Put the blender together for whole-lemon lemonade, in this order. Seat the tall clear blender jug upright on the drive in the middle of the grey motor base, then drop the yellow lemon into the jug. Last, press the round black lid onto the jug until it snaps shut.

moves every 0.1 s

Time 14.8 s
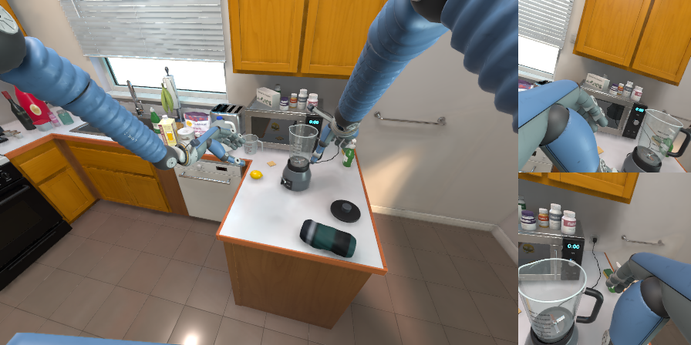C538 R572620446483595527567491574154t523480695i538672696m507673699r477674692e550488319 L477617437578558523508528404092t527484698i537367700m507365700r478364694e397503333

R516522481e517512510 L508518516500497508500
R518524480e541508511 L510521519500497509500m500499500
R522526477e544510511 L512523519500496509500i500499500
R522528476499501501500 L512523521501496509500
R525533472 L512529527501495512500
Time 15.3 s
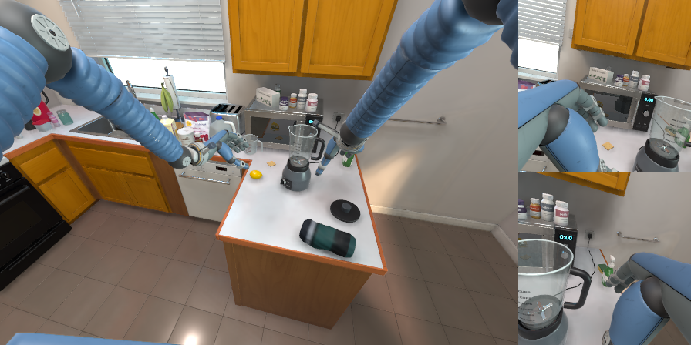C538 R579631439485595529568489573154t523479695i538672696m507673699r477674692e567488321 L480628446569567526508528404095t527486698i537365700m507365700r478364694e408508338

R528539467 L514537533501495514500
R531543464e556528510 L517543537501494516500
R533545465e559532508 L518544538502493516500
R533545465e568539505 L518543538502493516500
R532544465499501501500e578546500 L517541537502493516500
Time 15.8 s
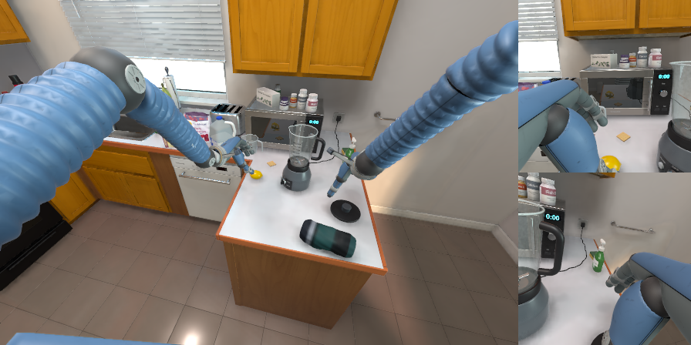C538 R590648425485595529568489572154t523479695i538672696m507673699r477674692e594497322 L486647462553580529507530405095t527486698i537365700m507365700r478364694e431523343

R527538469e571546496 L516536532502494515500
R522530475e557542494 L513529525503494512500
R516523480500500501500e545537493 L509523520503495510500e553553494
R512519483e537533493 L505519516503496508500e552552491
R510516485e532531493 L506514513502497507500e546550489
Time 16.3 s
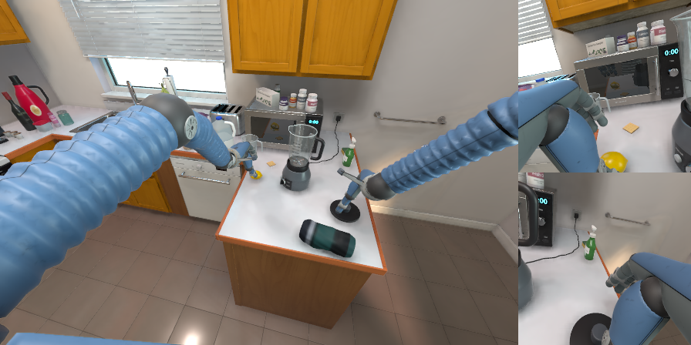C538 R600662415485595529569489572154t523479695i538672696m507673699r477673692e620512318 L490662474537588531507531405095t527486698i537365700m507365700r478364694e451541342

R507510491e520523496 L505507509
Re509515499
hold
L496498498502499501500
R499497498 L497498498
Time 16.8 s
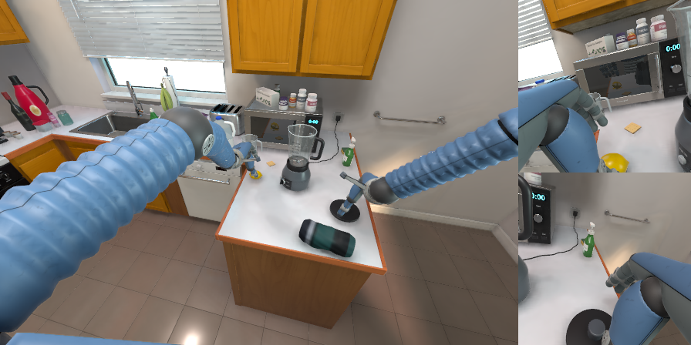C538 R601665413485595529569489572154t523479695i538672696m507673699r477674692e627517316 L491664477533588533508532406095t527486698i537365700m507365700r478364694e459547340

hold
hold
hold
R499499499
R498498500
